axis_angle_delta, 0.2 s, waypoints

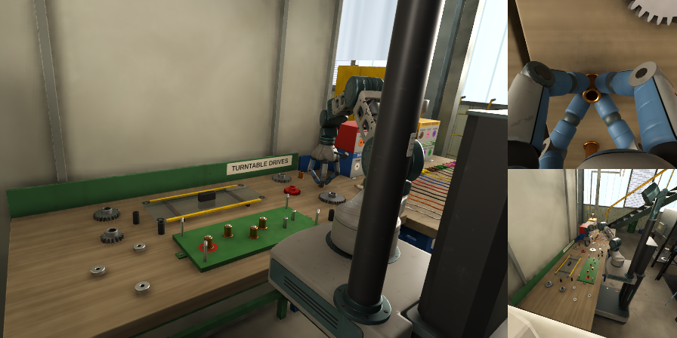R 539 -396 27, 0 0 -100, 71 71 0, 14, tips 0 -17 155, 17 0 155, 0 16 154, -17 0 155. Base. Camera -292 566 443, 77 -56 -30, -57 -82 6

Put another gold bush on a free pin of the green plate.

position: 0.0 0.0 0.0; gripper: 0.0; thumb: 0.0 0.6 -0.3; index: -1.2 0.0 -0.6; middle: 0.0 -1.1 -0.6; ring: 1.2 0.0 -0.6
base: 0.0 0.0 0.0
